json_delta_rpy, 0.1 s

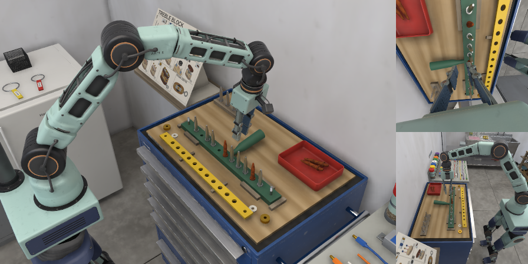R 569 -154 142, -3 20 -98, -98 -18 -1, 27. Base. Camera -55 -866 905, 43 65 -63, 81 -58 -6

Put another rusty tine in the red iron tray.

{"arm": {"position": {"x": -8.4, "y": 8.6, "z": -6.0}, "rotation": {"roll": 2.2, "pitch": 0.5, "yaw": 0.0}}}
